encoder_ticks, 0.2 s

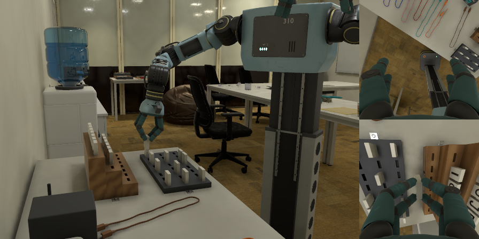R joints 33 64 -54 109 53 -79 73, 447 -324 178, 16 -10 -98, 84 -51 19, 7, tips 19 -12 130, 19 11 130, -19 11 130, -19 -12 130. L joints 138 36 -122 78 -54 98 -56, 503 233 562, 0 0 -100, 0 -100 0, 112, tips 19 66 131, 19 -66 131, -19 -66 131, -19 66 131. Torso joints 822. Base. Camera 1219 462 468, -76 -62 -20, -64 77 1
2426,2774,1438,3292,2646,1155,2879,7,19,-12,130,19,11,130,-19,11,130,-19,-12,130,3617,2461,660,2938,1433,3164,1406,112,19,66,131,19,-66,131,-19,-66,131,-19,66,131,822,0,0,2048

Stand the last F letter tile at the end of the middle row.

2541,2642,1434,3093,2657,1110,2774,0,19,0,124,19,-8,121,-19,-9,120,-19,8,121,3618,2462,660,2937,1433,3164,1406,112,19,66,131,19,-66,131,-19,-66,131,-19,66,131,821,0,0,2048
